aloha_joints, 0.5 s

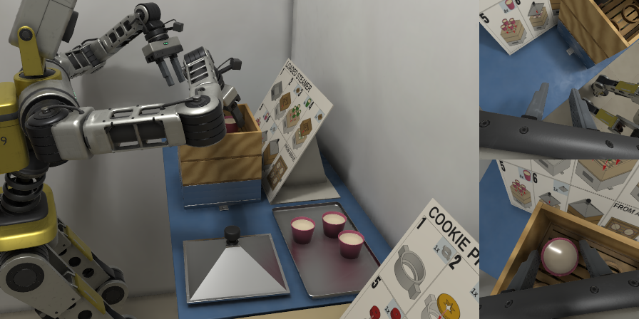R joints 98 30 -86 106 -106 76 54, 498 -34 182, 47 22 -86, 42 -91 -1, 63. L joints 69 60 -39 115 -81 95 -9, 418 209 228, 23 -43 -87, -89 -46 0, 34. Torso joints 388. Base. Camera 41 -1217 703, 34 83 -45, 93 -38 0
[1.203, 1.045, -0.680, 2.004, -1.411, 1.653, -0.161, 0.31, 1.708, 0.524, -1.501, 1.850, -1.845, 1.333, 0.937, 0.57, 0.388, 0.000, 0.000, 0.000]

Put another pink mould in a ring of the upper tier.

[1.203, 1.045, -0.680, 2.004, -1.411, 1.653, -0.161, 0.31, 1.810, 0.616, -1.417, 1.819, -1.699, 1.435, 0.835, 0.57, 0.388, 0.000, 0.000, 0.000]
